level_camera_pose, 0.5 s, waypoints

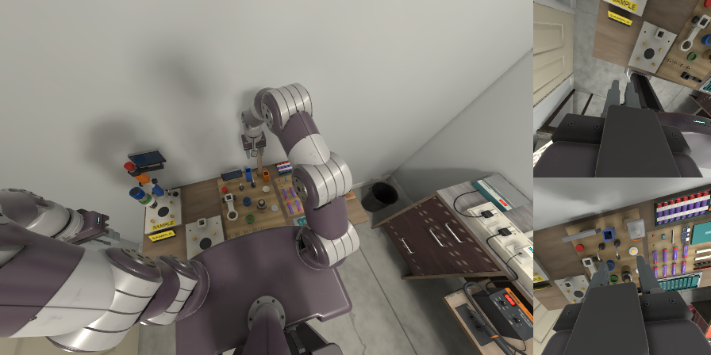R -55 650 521, -2 100 9, 97 0 25, 50. L -435 514 109, 0 100 1, 91 0 41, 13. Base. Camera 931, 0 86 52, 100 0 0
R486662380498600509597500525050 L391629277500600501591500541013 B500500500

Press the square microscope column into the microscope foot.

R491655393498599510596500528050 L391629277500600500591500541013
